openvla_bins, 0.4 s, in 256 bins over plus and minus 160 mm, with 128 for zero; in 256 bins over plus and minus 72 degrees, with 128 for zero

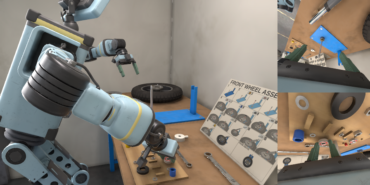R 108 240 742, 36 63 68, -82 -13 55, 31. L -52 -119 1255, 37 92 -15, 72 -18 67, 110. Base. Camera 449, -2 -97 -25

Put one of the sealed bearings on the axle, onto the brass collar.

129 77 136 128 128 128 64 128 128 128 128 128 128 255 128 128 128
